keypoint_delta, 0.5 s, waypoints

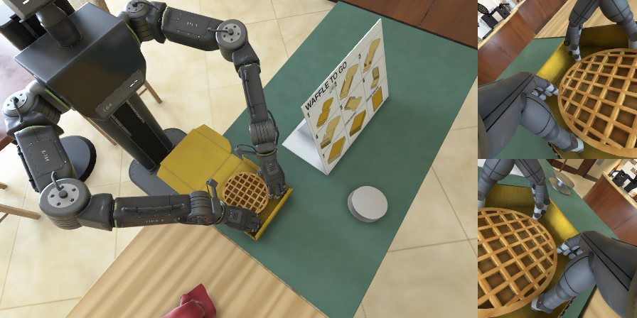R -53 800 165, 3 99 13, 98 0 -22, 81, tips 15 -8 103, 18 82 106, 3 89 105, -11 90 102, -24 88 86. L 24 799 265, -12 99 -6, -44 0 90, 80, tips 15 8 103, 18 -80 106, 4 -90 105, -11 -90 102, -23 -87 86. Base. Camera 826, -8 91 41, 100 8 0

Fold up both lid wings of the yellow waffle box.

R499448501500501499500500501t498499500i500505498m500500500r500500500l500500500 L499448501499501504502501496t498501500i500492498m500499500r500500500l500499499 B500500500
